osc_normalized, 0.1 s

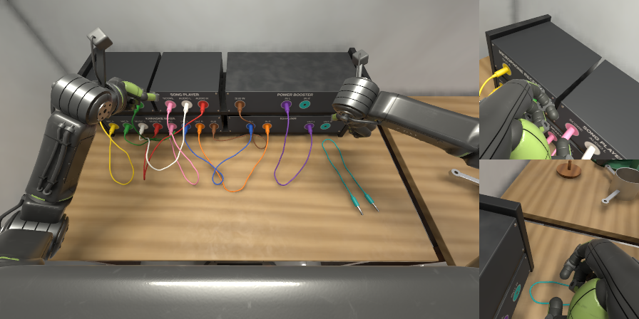R 506 -311 184, 49 10 -86, -7 -98 -16, 14, tips 17 26 106, 17 68 108, 6 44 74, -10 40 66, -22 39 59. L 526 238 268, 54 -52 -66, -56 -81 18, 15, tips 17 -26 107, 17 -68 108, 6 -44 74, -10 -40 66, -21 -39 59. Base. Head 0 58. Camera 92 0 639, 52 0 -85, 0 -100 0

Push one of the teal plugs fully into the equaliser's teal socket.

[-0.064, -0.011, -0.025, -0.011, 0.000, -0.162, 0.70, 0.000, 0.000, 0.000, 0.000, 0.000, 0.000, 0.000, 0.000, 0.000, 0.000, 0.000, 0.000, 0.000, 0.000, 0.000, 0.000, 0.000, 0.000, 0.000, 0.000, 0.000, 0.69, 0.000, 0.000, 0.000, 0.000, 0.000, 0.000, 0.000, 0.000, 0.000, 0.000, 0.000, 0.000, 0.000, 0.000, 0.000, 0.000, 0.000, 0.000, 0.000, 0.000]
